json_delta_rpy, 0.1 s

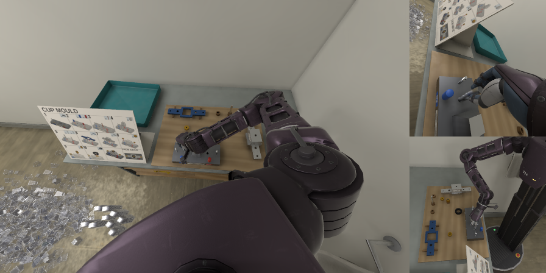R 392 -67 111, 2 1 -100, 95 31 2, 9, tips 13 27 104, 20 49 105, 5 48 105, -9 36 48, -18 35 43. Base. Head -28 62. Camera 107 -33 722, 41 -22 -88, -47 -88 0

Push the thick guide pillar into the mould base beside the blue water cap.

{"arm": {"position": {"x": -0.2, "y": -0.4, "z": 0.4}, "grip": 0.19, "thumb": {"thumb_x": -0.1, "thumb_y": -2.6, "thumb_z": 0.1}, "index": {"index_x": -0.1, "index_y": 2.3, "index_z": 0.1}, "middle": {"middle_x": 0.0, "middle_y": 2.3, "middle_z": 0.3}}}
